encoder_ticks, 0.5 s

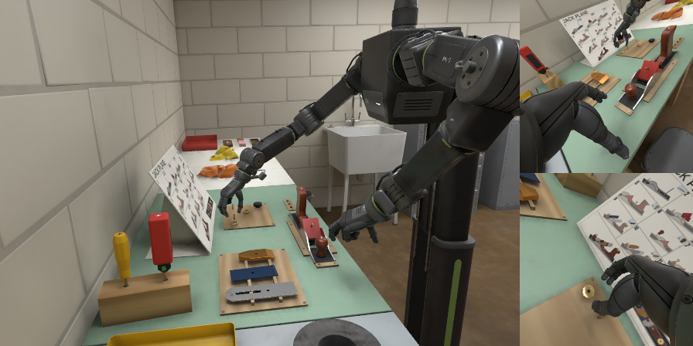R joints 44 30 -72 72 45 -35 13, 563 -109 904, 0 0 -100, 83 56 0, 38, tips 13 14 104, 20 65 105, 6 64 105, -8 33 56, -18 33 50. L joints 68 87 -142 132 -47 -24 128, 221 232 966, -11 -36 -93, -96 28 1, 81, tips 12 11 103, 20 -88 105, 5 -89 105, -8 -34 55, -18 -32 50. Torso joints 924. Base. Camera 421 1017 1357, 4 -96 -27, -100 -3 -3
2543,2387,1233,2873,2563,1645,2200,38,13,14,104,20,65,105,6,64,105,-8,33,56,-18,33,50,2818,3033,431,3552,1514,1777,3506,81,12,11,103,20,-88,105,5,-89,105,-8,-34,55,-18,-32,50,924,0,0,2048

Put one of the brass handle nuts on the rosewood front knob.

2523,2355,1228,2826,2541,1677,2202,38,12,14,104,20,64,106,6,64,105,-8,33,55,-17,33,50,2818,3032,431,3552,1514,1777,3507,81,12,10,103,20,-89,105,5,-89,105,-8,-34,55,-18,-32,50,924,0,0,2048
